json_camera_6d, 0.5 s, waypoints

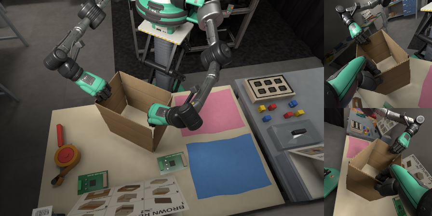R -243 -68 772, 7 37 93, 92 34 -21, 0, tips 15 43 124, 23 55 125, 4 55 124, -12 55 122, -27 54 109. L -6 36 718, 2 33 94, 91 39 -16, 0, tips 16 -36 124, 21 -48 125, 4 -49 124, -13 -49 121, -28 -49 109. Base. Camera 1711, 0 -51 -86
{"right": {"position": [-0.243, -0.068, 0.772], "rotation": [0.391, -0.864, 0.319, 0.918, 0.339, -0.206], "gripper": 0.000, "thumb": [0.015, 0.043, 0.124], "index": [0.023, 0.055, 0.125], "middle": [0.004, 0.055, 0.124], "ring": [-0.012, 0.055, 0.122], "little": [-0.027, 0.054, 0.109]}, "left": {"position": [-0.006, 0.036, 0.718], "rotation": [0.422, -0.857, 0.297, 0.906, 0.393, -0.155], "gripper": 0.000, "thumb": [0.016, -0.036, 0.124], "index": [0.021, -0.048, 0.125], "middle": [0.004, -0.049, 0.124], "ring": [-0.013, -0.049, 0.121], "little": [-0.028, -0.049, 0.109]}, "base": [0.000, 0.000, 0.000]}

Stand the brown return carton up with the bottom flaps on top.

{"right": {"position": [-0.243, -0.064, 0.777], "rotation": [0.395, -0.863, 0.315, 0.916, 0.343, -0.209], "gripper": 0.000, "thumb": [0.021, 0.075, 0.106], "index": [0.020, 0.037, 0.116], "middle": [0.005, 0.050, 0.122], "ring": [-0.011, 0.048, 0.119], "little": [-0.026, 0.052, 0.109]}, "left": {"position": [-0.006, 0.039, 0.723], "rotation": [0.416, -0.859, 0.299, 0.909, 0.387, -0.151], "gripper": 0.000, "thumb": [0.021, -0.070, 0.106], "index": [0.018, -0.031, 0.116], "middle": [0.004, -0.044, 0.120], "ring": [-0.012, -0.044, 0.118], "little": [-0.028, -0.045, 0.107]}, "base": [0.000, 0.000, 0.000]}
